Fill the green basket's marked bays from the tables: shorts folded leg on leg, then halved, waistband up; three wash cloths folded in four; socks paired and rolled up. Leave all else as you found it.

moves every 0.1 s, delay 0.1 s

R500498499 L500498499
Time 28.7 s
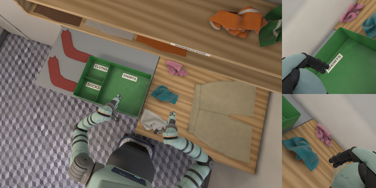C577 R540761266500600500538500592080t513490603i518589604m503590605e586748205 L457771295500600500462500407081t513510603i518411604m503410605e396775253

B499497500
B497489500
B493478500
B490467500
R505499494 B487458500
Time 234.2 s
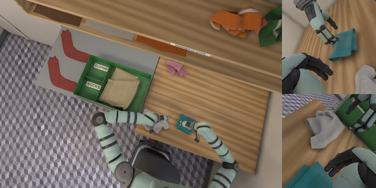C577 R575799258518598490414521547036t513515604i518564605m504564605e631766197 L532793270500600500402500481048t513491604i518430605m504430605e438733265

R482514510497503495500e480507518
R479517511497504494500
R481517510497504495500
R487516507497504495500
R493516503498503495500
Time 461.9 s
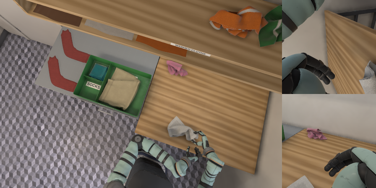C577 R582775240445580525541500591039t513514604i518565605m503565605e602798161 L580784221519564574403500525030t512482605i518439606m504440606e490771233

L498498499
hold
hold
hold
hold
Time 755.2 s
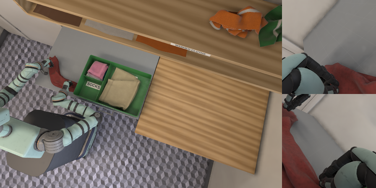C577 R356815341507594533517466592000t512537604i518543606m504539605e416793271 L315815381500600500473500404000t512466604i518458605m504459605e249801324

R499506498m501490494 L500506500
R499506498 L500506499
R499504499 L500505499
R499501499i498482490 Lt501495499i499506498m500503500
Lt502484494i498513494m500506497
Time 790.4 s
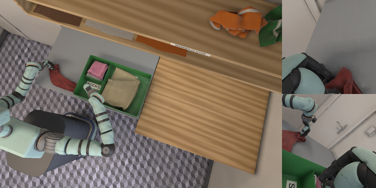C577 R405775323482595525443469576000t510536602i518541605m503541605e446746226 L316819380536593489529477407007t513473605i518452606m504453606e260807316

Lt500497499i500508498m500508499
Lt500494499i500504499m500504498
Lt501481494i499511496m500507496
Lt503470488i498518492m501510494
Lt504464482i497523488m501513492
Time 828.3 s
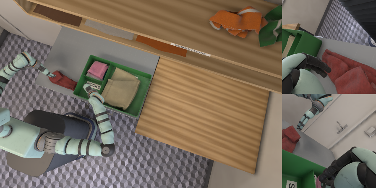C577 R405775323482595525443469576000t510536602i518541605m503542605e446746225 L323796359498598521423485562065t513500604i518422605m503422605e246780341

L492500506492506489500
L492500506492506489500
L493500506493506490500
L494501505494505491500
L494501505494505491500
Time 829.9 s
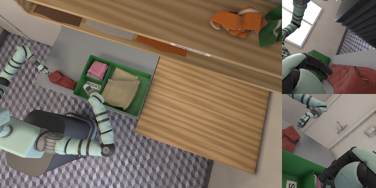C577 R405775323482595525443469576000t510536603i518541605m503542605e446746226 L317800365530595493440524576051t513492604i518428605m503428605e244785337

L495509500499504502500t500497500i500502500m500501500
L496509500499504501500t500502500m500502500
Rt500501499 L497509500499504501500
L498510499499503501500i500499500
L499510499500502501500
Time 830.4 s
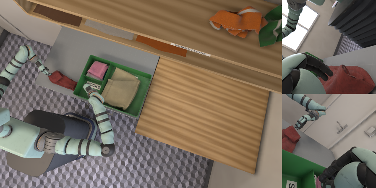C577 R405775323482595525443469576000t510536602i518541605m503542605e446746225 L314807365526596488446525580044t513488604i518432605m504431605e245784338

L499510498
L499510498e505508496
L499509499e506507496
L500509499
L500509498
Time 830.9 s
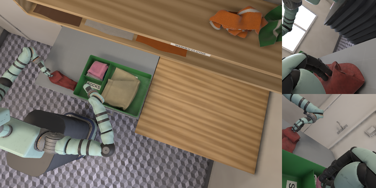C577 R405775323482595525443469576000t510536602i518541605m503542605e446746225 L314813365525596487447525581045t513489604i518432605m504432605e247787336

L500509498
L500507499
L500503499
L499500499
hold
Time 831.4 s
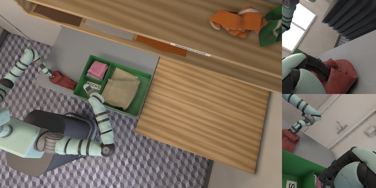C577 R405775323482595525443469576000t510536602i518541605m503542605e446746225 L315818364525596487447525581045t513489604i518432605m504432605e248789335

hold
L500499499t500497500i500503500m500503500
L501499498499500500500t500491500i500508500m500508500
L501499497t500497500i500502500m500501500
L500499497t500488498i500507499m500503499
L500500497500500499500t500498500i500504500m500504500
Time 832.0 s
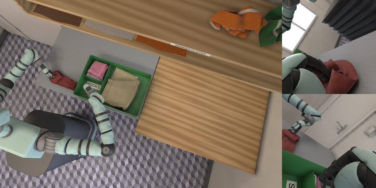C577 R405775323482595525443469576000t510536602i518541605m503542605e446746226 L315818363525596487447525581036t513484604i518436605m504436605e248790335

L500500498499500499500t500497500i500504500
L501499498t500499501i500504501m500504501
L501499497499500499500t500496500i500503500m500501500
L500499497t501484496i500511497m500505498
L500500497t502474491i500518494m500510497
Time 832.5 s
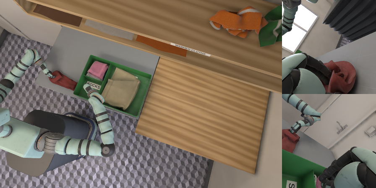C577 R405775323482595525443469576000t510536602i518541605m503542605e446746226 L316818362527595485447527580023t513478604i517442605m504441605e248790334

L500500498t502481493i500514496m500508498
Lt501493498i499506499m500504500
Lt500498500i499504499m500501500
Rt499502500 Lt500500501i500503500
Lt500502501i500502500m500501500
Lt500502501i500501500m500501501
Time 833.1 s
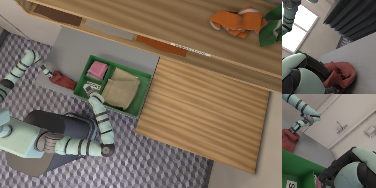C577 R405775323482595525443469576000t510536602i518541605m503542605e446746226 L316818362527595485447527580008t513468603i518449604m503447604e248790334

L499499499499500499500t501495499i500505499m500503500
L500499499496500497500t502484494i499511496m500506498
L500500499494500496500t503476488i499517493m500509496
L499500499494500496500t503477489i499517493m500509497
L499500499494500496500t503478489
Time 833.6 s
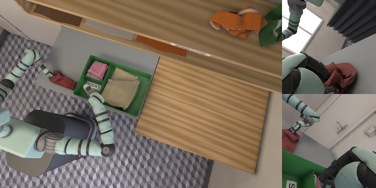C577 R405775323482595525443469576000t509536603i518541605m503542605e446746226 L316818362531593479449535578004t513466602i517450604m503450604e249790334

Rt500501499 L500500499494500496500m501508497
L500500498494500496500t504477488i501518492m501509497
L500500498494499496500
L500500499494499496500t504476488i501519492
L500500499494500495500
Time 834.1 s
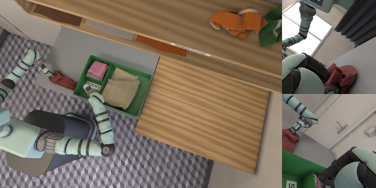C577 R405775323482595525443469576000t510536602i518541605m503542605e446746226 L317819361537588469451547574003t513466603i517451605m503451604e250791334

L500500498494500495500
L500500498494500496500i501520491
L500500498495500497500t504475487m501509496
hold
hold
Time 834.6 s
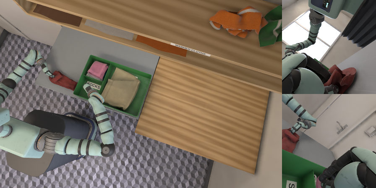C577 R405775323482595525443469576000t510536602i518541605m503542605e446746226 L317819361544580459455559567002t513466603i516451605m504451605e252791335

hold
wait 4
L499496499502499502500
L499492499505498503500
L498490499506498504500
L497490499506498505500
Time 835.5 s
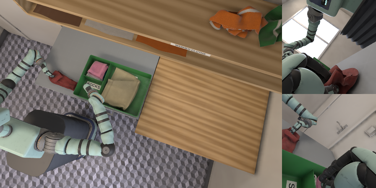C577 R405775323482595525443469576000t510536602i518541605m503542605e446746225 L317817361542583464452554569002t513466603i516451605m504451605e250791334

L497491500507497505500
L497491500507497504500m500509496
L497491500507497505500
Rt499502500 L498492500507497507500
L498492499508496508500
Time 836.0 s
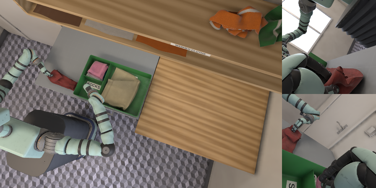C577 R405775323482595525443469576000t510536602i518541605m503542605e446746225 L315813361534591478443539573002t513466603i516451605m504452605e245790334

L497492500509496509500i500520491
L496492500508496509500m500509496
L497492500508496509500e497496502
L497492500509496510500e499496503
L497493500509496510500t503473486m500510495
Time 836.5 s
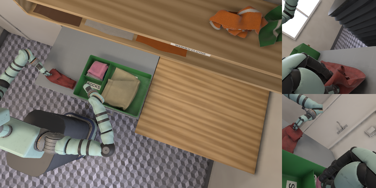C577 R405775323482595525443469576000t509536603i518541605m503542606e446746226 L314810362518598496433515572002t514467603i518452605m504452605e242788334

L497494500509496509500
Rt500501499 L498494500509496510500
L498494499509496510500i498519491
Rm500498499 L498495499509496510500
L499495499510495510500
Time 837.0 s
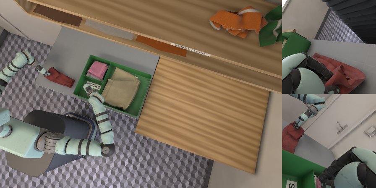C577 R405775323482595525443469576000t510536602i518541605m503542605e446746226 L312807363499599514427489567002t513467603i518453605m503453604e240784337

L500496498509495510500m501509496
L500497498508496510500
L500497499507496511500
L501497499507496511500
Rm501498499 L501497498507496511500i499519491
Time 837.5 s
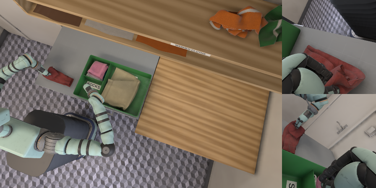C577 R405775323482595525443469576000t510536602i518541605m502542605e446746226 L312806363477593529426464557002t513468604i517453605m504453604e241778341

L501498498507496511500e512490508
L500498498507496511500
L500498498506496510500t504471485
L500498498506496510500
L500499498506496510500
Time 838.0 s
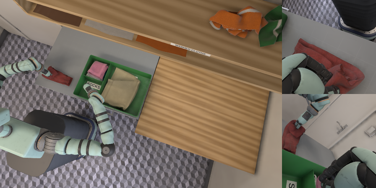C577 R405775323482595525443469576000t510536602i518541605m503542606e446746226 L312805363456581538432442545002t513468604i517454605m504453604e247771346

L501499499506497510500m500509496
L500499499506497509500
L500499498505496509500
L500499498505497508500i499519491
L499499498505497507500
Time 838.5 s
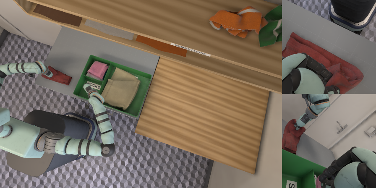C577 R405775323482595525443469576000t510536602i518541605m503542606e446746225 L312805363439567543442426533002t513468604i517454605m503454604e254764349

L499499499503498505500
hold
hold
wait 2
L499499498501499502500
L500499498503498505500
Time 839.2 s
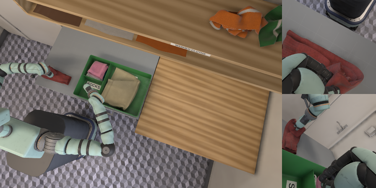C577 R405775323482595525443469576000t510536602i518541605m503542606e446746225 L312805363434561544446421529002t513468604i518454605m503454604e257761351

L501499499504498507500
L500500499504498508500e514496501
L500500498503498508500
L501499499504498507500
L502500498504497508500
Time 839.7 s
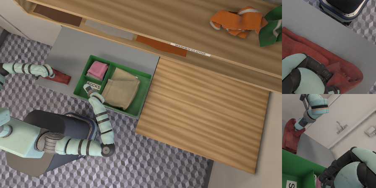C577 R405775323482595525443469576000t510536602i518541605m503542606e446746225 L312805362426551544455414523002t513469604i518454605m503454604e264758352

L502500498504497508500
L502500498504498508500e520485501
L502500498504498509500
L504500498504497509500
L506501496504497508500
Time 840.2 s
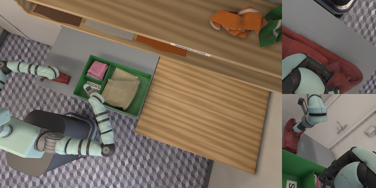C577 R405775323482595525443469576000t510536602i518541605m503542606e446746226 L314805361416533544470406513002t513469604i518454605m503454604e274750352

L507502495504498508500
L507502496503498508500e527493493
L507502496502498506500e524495493
L506502496502499504500
L505502496501499501500
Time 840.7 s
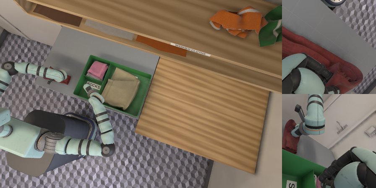C577 R405775323482595525443469576000t510536602i518541605m503542606e446746226 L318806360410517541485401506001t513469604i518454605m503454604e288747349

L505501497500499499500
L505501497
L505501497500500499500
L504500497499499498500
L503500497
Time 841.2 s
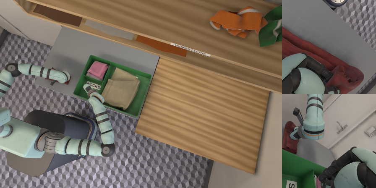C577 R405775323482595525443469576000t510536602i518541605m503542606e446746226 L321808358410516540485401505001t513469604i518454605m503454604e292748347

L501500498
L500499499
hold
hold
L501499499500500498500
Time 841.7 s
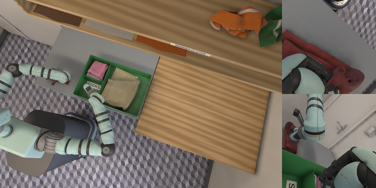C577 R405775323482595525443469576000t510536602i518541605m503542606e446746226 L323808357410518539484402506001t513469604i518454605m503454604e293748346

L503499498499500497500
L503500497499500496500
L504500497499500495500
L504500497498500495500
L504500497498500495500
